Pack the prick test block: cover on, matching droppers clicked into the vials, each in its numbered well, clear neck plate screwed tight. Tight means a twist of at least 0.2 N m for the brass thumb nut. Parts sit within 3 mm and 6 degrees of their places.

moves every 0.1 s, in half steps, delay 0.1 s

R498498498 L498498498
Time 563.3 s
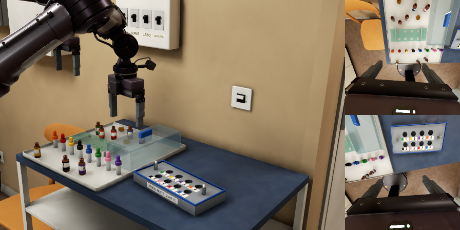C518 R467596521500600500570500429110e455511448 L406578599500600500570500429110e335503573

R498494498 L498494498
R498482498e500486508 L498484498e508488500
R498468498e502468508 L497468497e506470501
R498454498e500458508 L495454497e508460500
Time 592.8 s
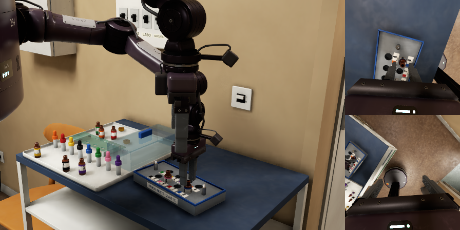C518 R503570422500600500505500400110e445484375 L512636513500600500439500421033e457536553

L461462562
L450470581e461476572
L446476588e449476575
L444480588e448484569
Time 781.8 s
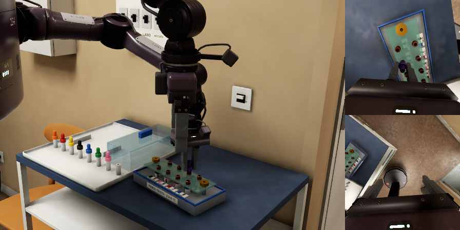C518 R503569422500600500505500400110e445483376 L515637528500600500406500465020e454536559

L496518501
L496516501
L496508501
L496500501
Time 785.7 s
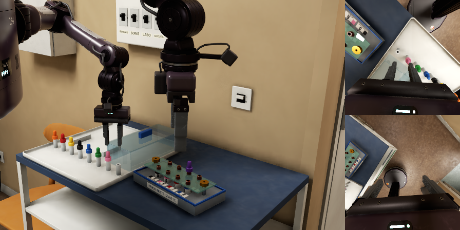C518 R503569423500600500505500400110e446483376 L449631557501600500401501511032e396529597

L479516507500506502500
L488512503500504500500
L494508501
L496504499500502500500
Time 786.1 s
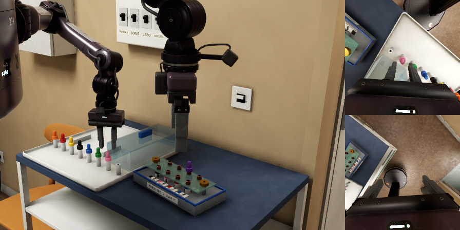C518 R503569422500600500505500400110e446483376 L447634559500600500401501515032e393530598

L496502499
hold
hold
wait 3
L499498496
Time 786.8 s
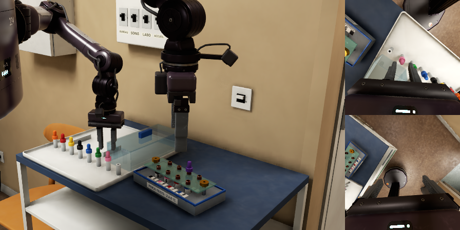C518 R503569422500600500505500400110e446483376 L446634559500600500401500516032e393530598

hold
L499498496
hold
hold
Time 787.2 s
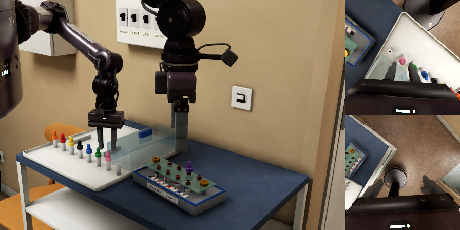C518 R503569422500600500505500400110e446483376 L447634559500600500401500516032e394530598

L498514498
L498530498
L500538498
L500538498
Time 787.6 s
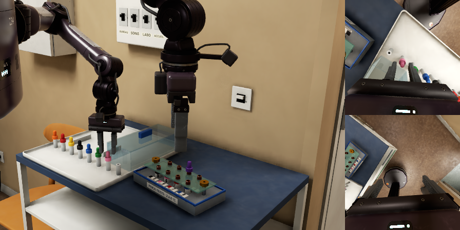C518 R503569422500600500505500400110e446483376 L447640558500600500401500516032e397531597

L500528498
L498516498
hold
hold
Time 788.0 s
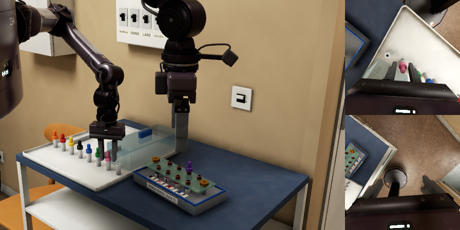C518 R503569423500600500505500400110e446483376 L447645559500600500401500516032e399532597

hold
L500498498502500500468
hold
L498498498500500500500
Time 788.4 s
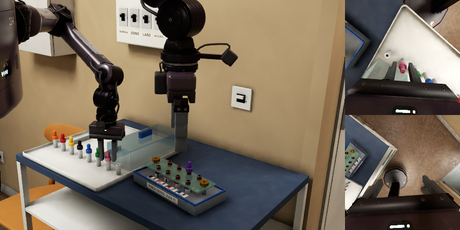C518 R503569422500600500505500400110e446483376 L447644559500600500401500516032e400532597

hold
hold
hold
hold
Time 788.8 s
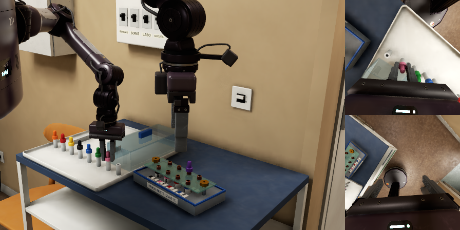C518 R503569422500600500505500400110e446483376 L447644559500600500401500516020e399532597

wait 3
L497480497
L497458497
L500442498500498500500
L503436495500494500500
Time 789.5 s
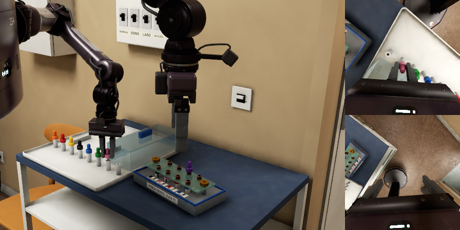C518 R503569423500600500505500400110e446483376 L447639558500600500401500516020e395530597

L521438483500484500500
L541446472500472500500e550490495
L561458462500466502500e582486490
L576468454500464500500e598486480
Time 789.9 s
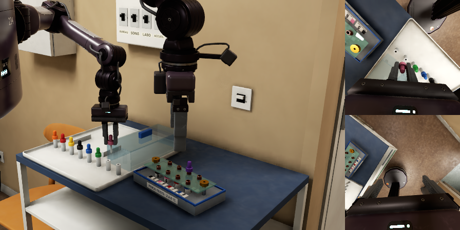C518 R503569423500600500505500400110e446483376 L453626555501600500400501500020e403528596

L580476447500464500500e600488471
L582480445500464500500e600488463
L582486445500464500500
L582492445500464498500
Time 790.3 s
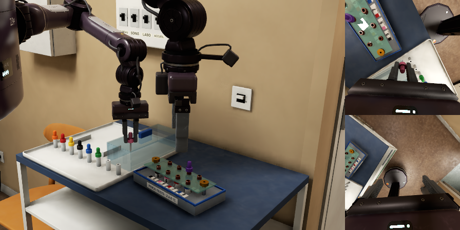C518 R503569422500600500505500400110e446483376 L472621544500600500404500472020e424525589

L582498447500464498500
L579502450500464500500
L568508456500466500500
L553512464500470498500
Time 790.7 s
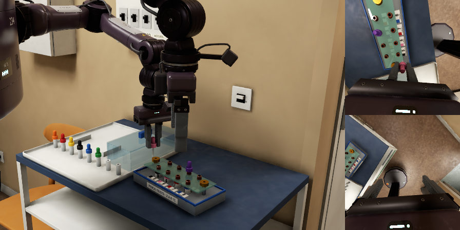C518 R503569422500600500505500400110e445483376 L490622532499600500415499447020e441527577

L536512476500478498500e537506465
L519512485500486498500
L507510494500492498500
L502508500500494498500
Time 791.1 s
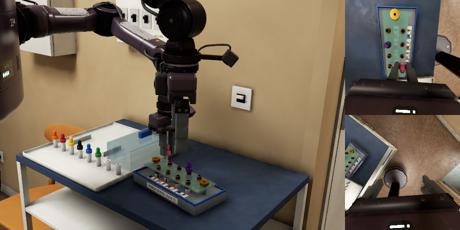C518 R503569422500600500505500400110e445483376 L498625528500600500424500435020e445528572

L500506500500496500500
hold
L498500498500498500500
hold
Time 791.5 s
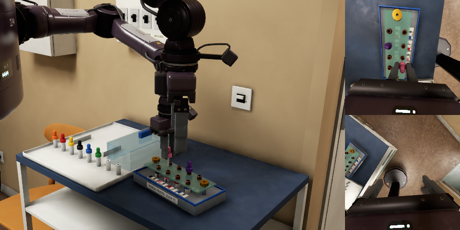C518 R503569422500600500505500400110e445483376 L498626528500600500426500433020e446529572

hold
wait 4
L496500501
hold
L498498500
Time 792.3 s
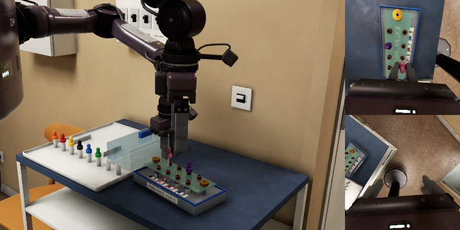C518 R503569422500600500505500400110e445483376 L498626528500600500426500432020e445529572

hold
L498500500
L498514498
L498528498
L498536498
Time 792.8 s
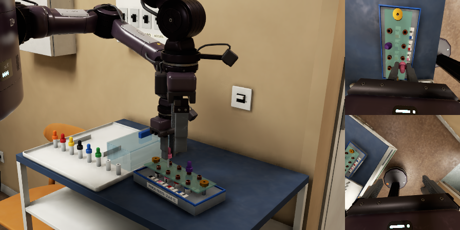C518 R503569422500600500505500400110e445483376 L498628528500600500426500432020e446531572

L498540500
L498536500
L498528498
L498522498
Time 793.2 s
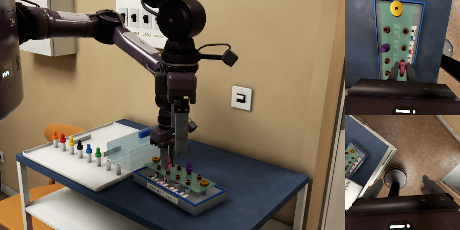C518 R503569422500600500505500400110e445483376 L498637528500600500426500432020e447535570

L498518500
L496518501
L496514501
L496508501
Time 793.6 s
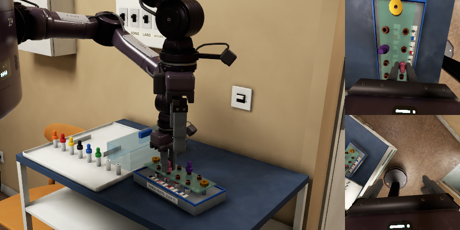C518 R503569422500600500505500400110e445483376 L498638527501600500426500432020e447535570

L496500501
L496494501
L496490501
hold
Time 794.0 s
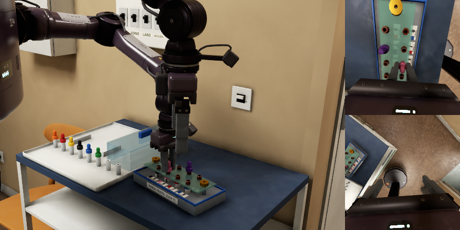C518 R504570422500600500505500400110e445483376 L498638528500600500426500433020e447535570

hold
hold
hold
L498494498
L498498498502500500512
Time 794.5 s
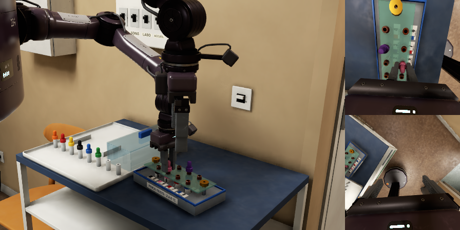C518 R503569422500600500505500400110e445483376 L498638528500600500426500432020e447535570

hold
hold
hold
hold
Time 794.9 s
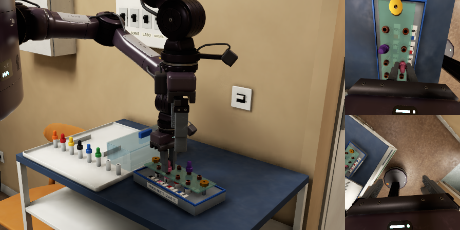C518 R503569422500600500505500400110e445483376 L498638528500600500426500432028e447535570

hold
hold
hold
L496480501e503486497
L496458501
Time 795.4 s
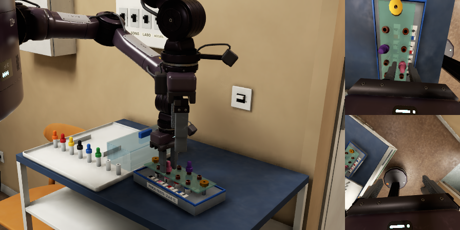C518 R503569422500600500505500400110e445483376 L498634528500600500426501433032e447534570

L491446504500494500500
L480446511500486500500
L455454527500476500500
L430466544500468500500
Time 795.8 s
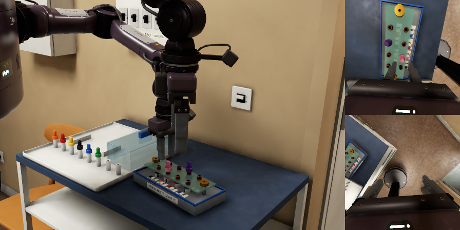C518 R503570422500600500505500400110e445483376 L494625530501600500434501425032e442529576

L414480554500464500500
L408492557498466502500
L407500560498466502500
L406504558500466500500
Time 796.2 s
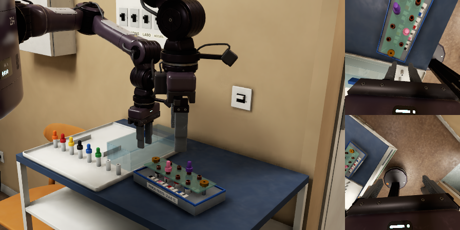C518 R503569422500600500505500400110e445483376 L474623543500600500456500410032e423529590

L408508557500468500500
L408510557500468500500
L408516555500466502500
L410520555500466502500
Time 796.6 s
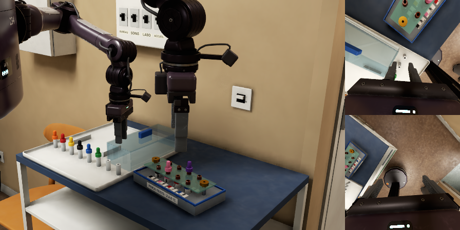C518 R503569422500600500505500400110e446483376 L454625556500600500480500402032e399529597

L419524549500468500500
L430526542500472500500
L451524529500478500500e450500495
L471520517500484500500e474504495
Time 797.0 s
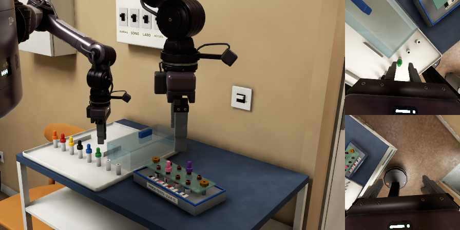C518 R503569423500600500505500400110e446483376 L439631565500600500502500400032e381528597

L485512507502490500500e491502498
L492508502502494500500e502500500
L496506499500496500500e506502499
L496504499
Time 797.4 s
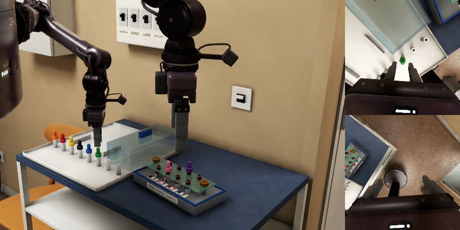C518 R503569422500600500505500400110e446483376 L437634567500600500508500400032e379528597

L498502498500498500500
hold
hold
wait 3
L497498497
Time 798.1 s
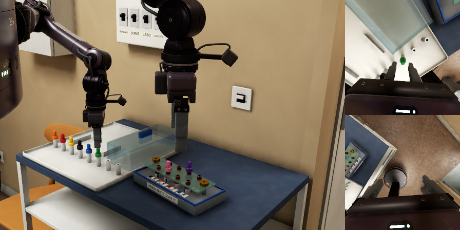C518 R503569422500600500505500400110e446483376 L437634567500600500509500400032e380529597

hold
L499498496
hold
hold
L498514498
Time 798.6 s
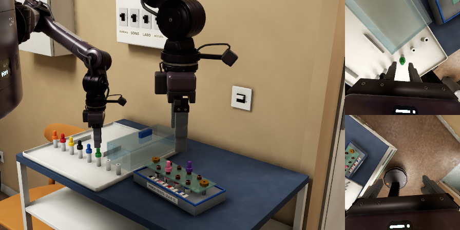C518 R503569423500600500505500400110e446483376 L437634566500600500509500400032e380529597

L498530498
L496538499
L498536498
L498526498
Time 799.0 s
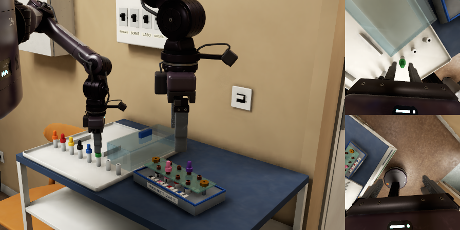C518 R503569423500600500505500400110e446483376 L437641566500600500509500400032e384529598

L497516497
hold
L498500498
hold
